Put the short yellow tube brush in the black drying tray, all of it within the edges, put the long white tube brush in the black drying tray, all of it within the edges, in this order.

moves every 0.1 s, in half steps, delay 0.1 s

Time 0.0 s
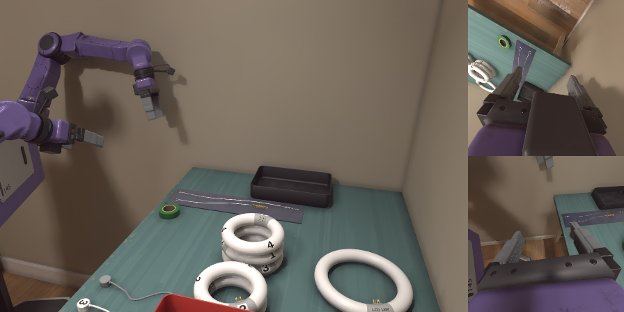C523 R404581466534553578594482471094e356576349 L434586540522595479502521598094e342533576

hold
B502500496
B507500485
B515500469
R504502498 L504502498 B522499453
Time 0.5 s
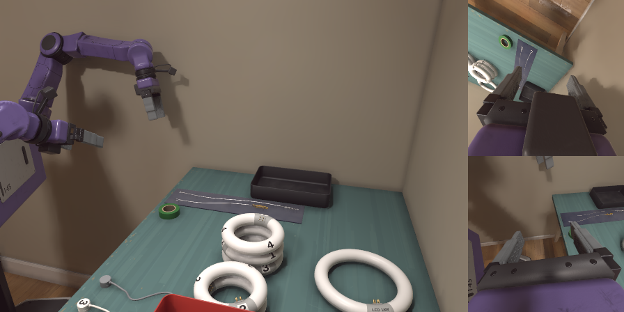C523 R405581464536553577593482468094e355576349 L437586537522595478505522598094e344533576

L505502495 B528498440
B532498431
R499500496 L501500496 B535498427
L501500498 B536498425
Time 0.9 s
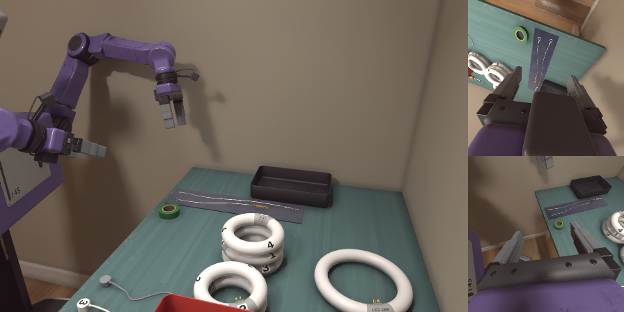C523 R414581448549553569586482453094e345576343 L458586514517595475522521595094e371533569

B535498425
B533498430
B529498439
B523499452
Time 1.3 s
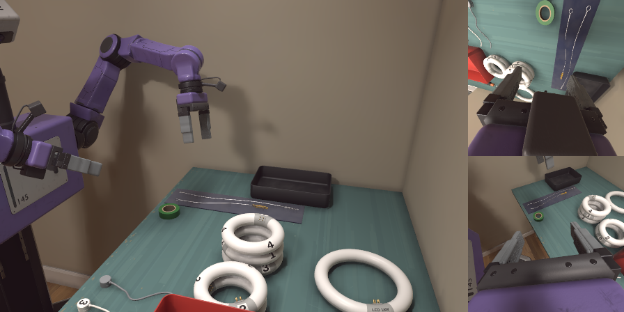C523 R420581427562553558575483436094e330576339 L477586482511595472541521589094e403533554

L498498504 B516499467
R498498504 B509500482
R499498506 L497498507
hold
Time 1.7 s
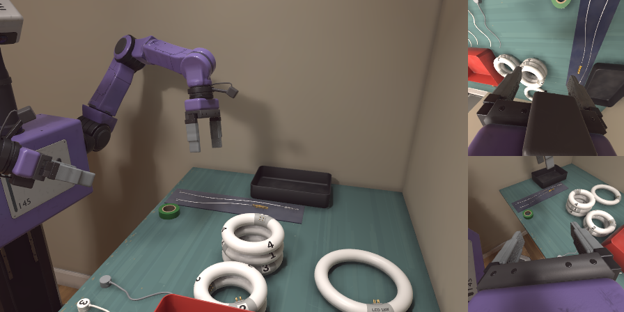C523 R421581418567553552569483430094e323576338 L483586469509595471548521585094e418533544

hold
hold
hold
hold
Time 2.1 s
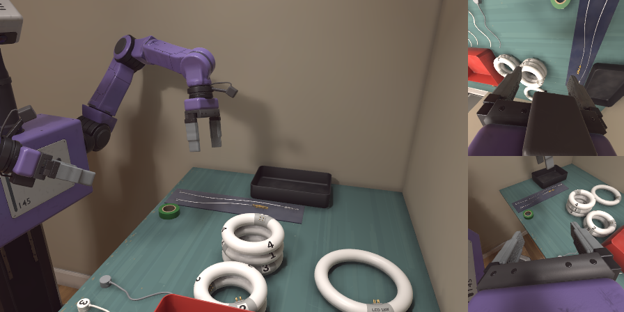C523 R421581419567553552569482430094e323576338 L483586469509595471548521585094e418533545

R500496500
R500490500e500490500 Le501492502
R500482500e500482500 L500502500e504484502
R500474500e500472500 Le505476504
R498466501e500466500 Le508470504
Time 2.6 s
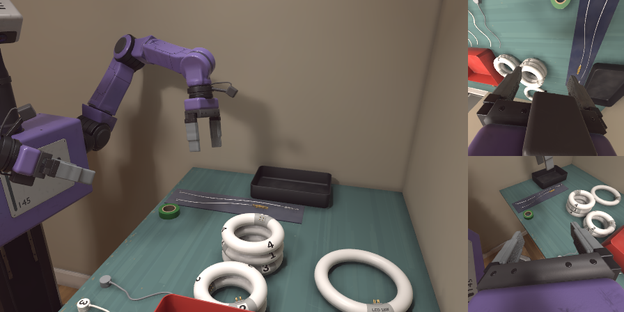C523 R421580419567553552569482430094e323575338 L483586469509595471548521585094e418532545

R500458500e500458500 Le509466506
R500452500e500452500 Le512460507
R500448500e500448500 Le512456507
R500444500e500444500 Le513454506
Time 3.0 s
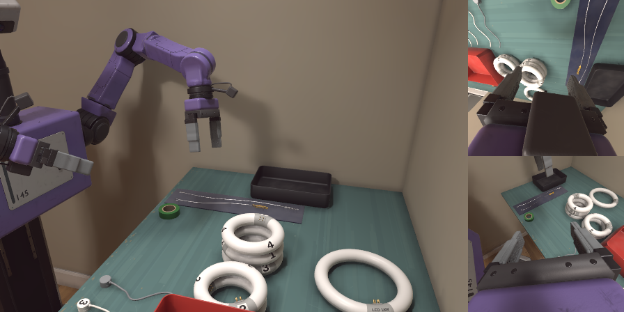C523 R421574419567553552569482430094e323569338 L483586469509595471548521585094e420527546

R500442500e500442500 Le512452504
R500442500e500442500 Le514452503
R500442500e500442500 Le516452502
R500444500e500442500 Le516452502
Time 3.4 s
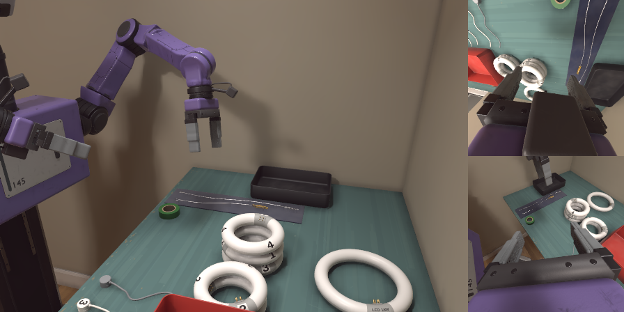C523 R421565419567553552569482430094e323561338 L483586469509595471548521585094e422520546

R500446500e500446500 Le514456500
R500452500e500450500 Le513460498
R498458501e500458500 L500498500e512466499
R500464500e500464500 Le509470499
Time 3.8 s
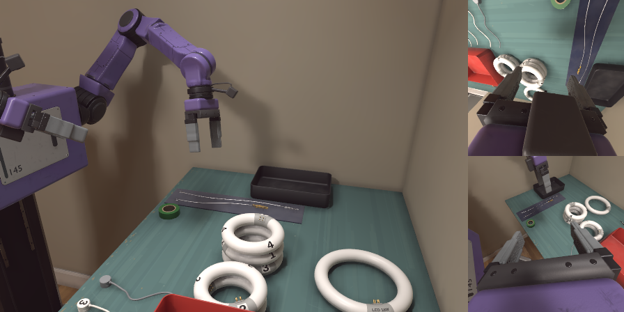C523 R421557419567553552569482430094e323552338 L483587469509595471548521585094e424513546

R500472500e500472500
R500480500
hold
hold
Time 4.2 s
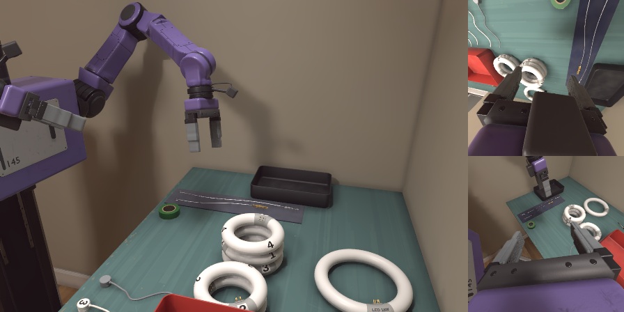C523 R421552419567553552569482430094e323547338 L483586469509595471548521585094e425509546

hold
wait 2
L501500502502500499500
L506506506506504494500
L516518513510508486500
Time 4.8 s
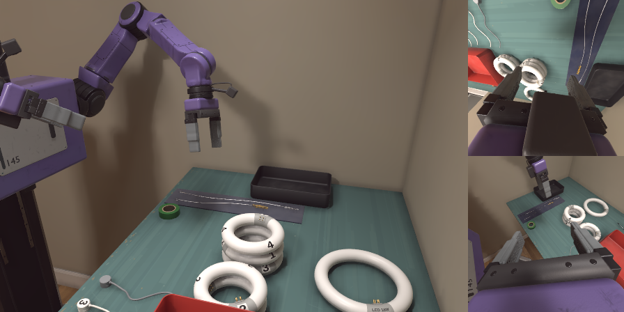C523 R421551419567553552569482430094e323547338 L483586469509595471548521585094e425509546

L526530521519516475500e502494484
L536542529527526465500e504492478
L547548534536536457500e503488469
L555550535542548448500e502486460
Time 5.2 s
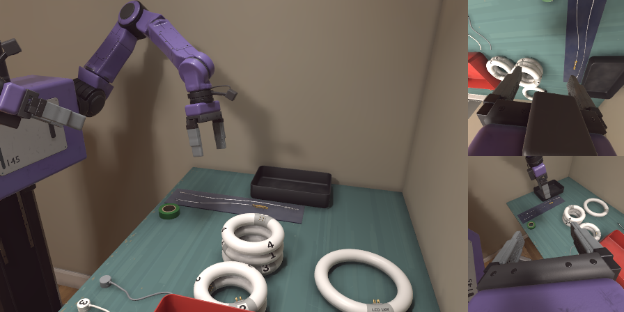C523 R421551419567553552569482430094e323547338 L486590472517596478556509583094e425508544

L557552532549560443500e502486453
L553550522552576441500e502484446
L544548509555590442500e500484440
L533542492554604444500
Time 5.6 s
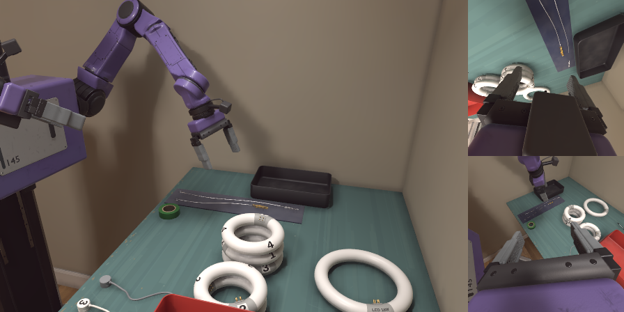C523 R421551419567553552569482430094e323547338 L494598477540591492574473562094e426506538

L519536478555616449500e491482436
L504528466555628453500e483480439
L482530462557634462500e479480440
L456538467560638474500e476482442
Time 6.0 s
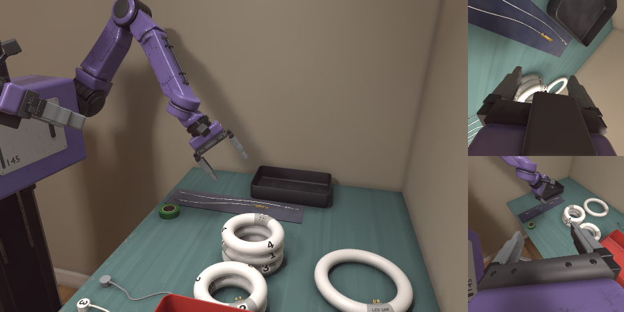C523 R421551419567553552569482430094e323547338 L499604475559579488580440502094e425503528

L430550482563636487500e473484446
L412562506567630496500e474486450
L401568532568622505500
L400568555568610512500
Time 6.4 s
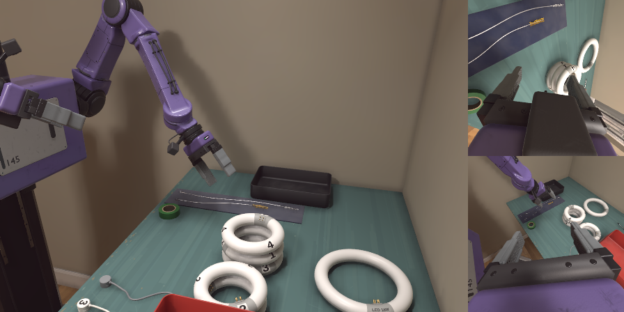C523 R421551419567553552569483430094e323547338 L491611471554579471548443433094e422501519

L405562573567598518500e477490455
L414552584563584518500e478492457
L428542587558570519500e483494463
L442530582550556517500
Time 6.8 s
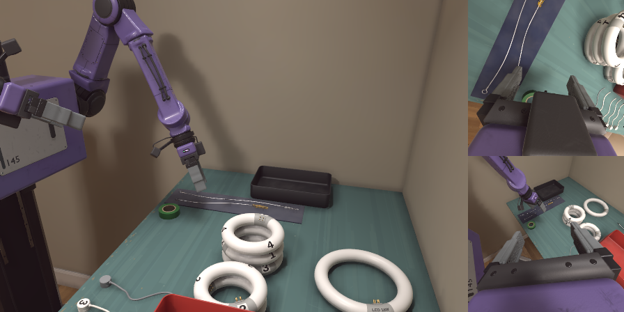C523 R421551419567553552569482430094e323547338 L476620480533592478503475403094e418499513

L456520568538540513500
L472512548526526509500
L485506527515514504500
L494502513
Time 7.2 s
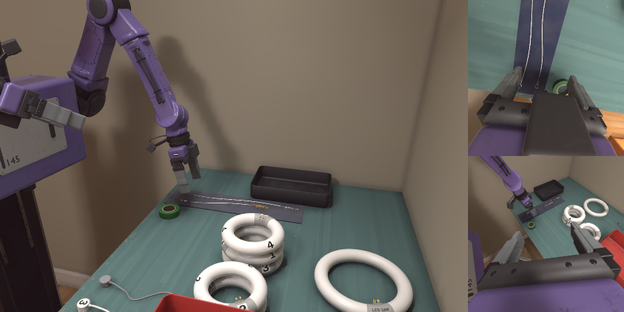C523 R421551419567553552569482430094e323547338 L468624491522597492478497402094e416499509

hold
hold
hold
L500500500501500502460
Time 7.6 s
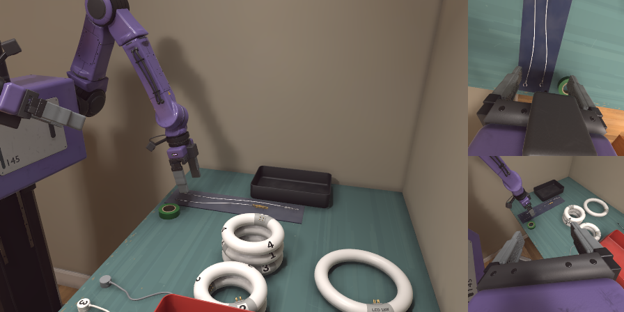C523 R421551419567553552569482430094e323547338 L468625493521598495476500403094e416499508

L500500500500500500460
L500500500500500500460
L500500500500500500489
hold
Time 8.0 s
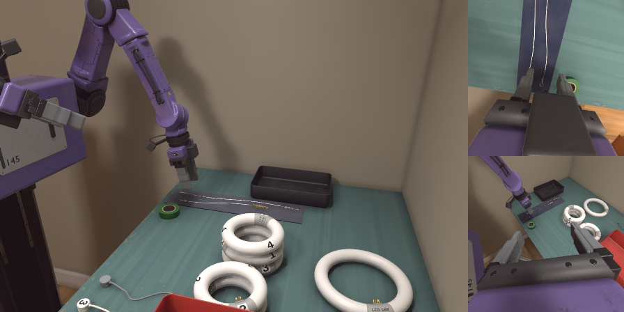C523 R421551419567553552569482430094e323547338 L468625493520598495476500403044e416499508

hold
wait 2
L500512500502500506493
L500528500504500514474
L500552500506500527500
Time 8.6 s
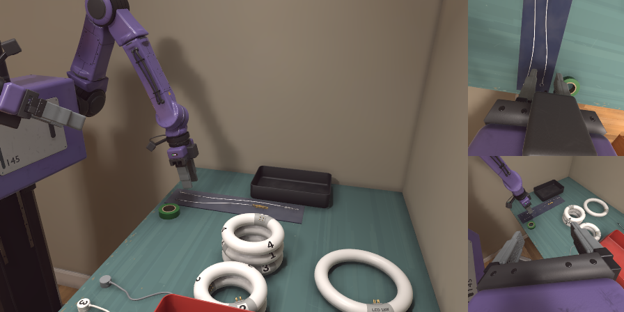C523 R421551419567553552569482430094e323547338 L468625493520598495475500403037e416499508

L498572501509500535500
L500574500507500532500
L498566501506500523500
L498548501
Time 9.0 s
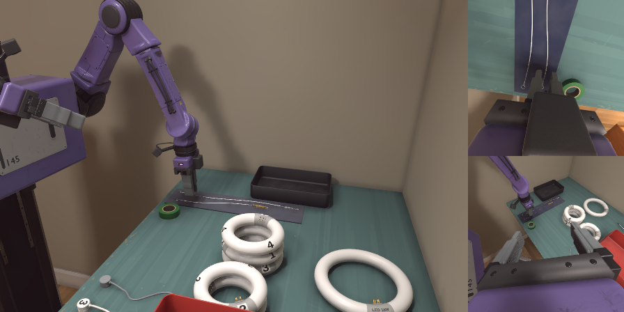C523 R421551419567553552569482430094e323547338 L467634493505600499475500403018e426506506

L497532499501500504497
hold
L500508500500500500500
hold
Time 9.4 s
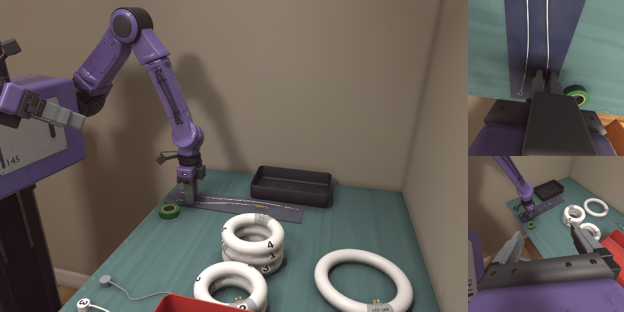C523 R421551419567553552569482430094e323547338 L467640493500600500475500403015e432510505

hold
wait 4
L500500500500500500485
hold
hold
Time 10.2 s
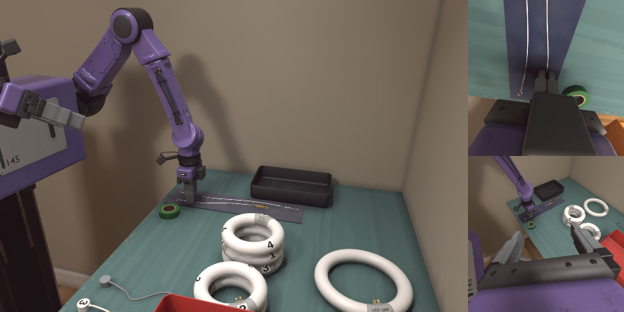C523 R421551419567553552569482430094e323547338 L467640493500600500475500403000e432510505

hold
L500498500
L504488499499500496500
L511474498499500491500
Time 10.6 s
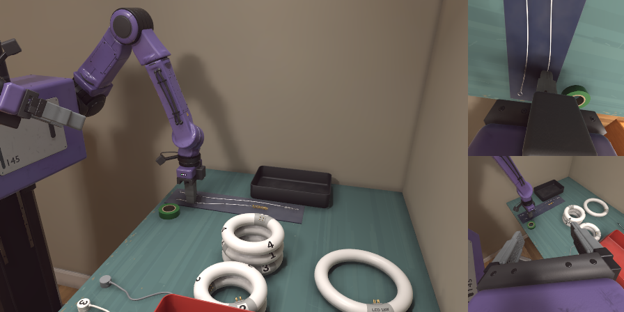C523 R421551419567553552569482430094e323547338 L467641493500600500475500403000e432510505

L523448494495500482500
L535426496494500473500
L558422507492498470500
L579430522493496471500
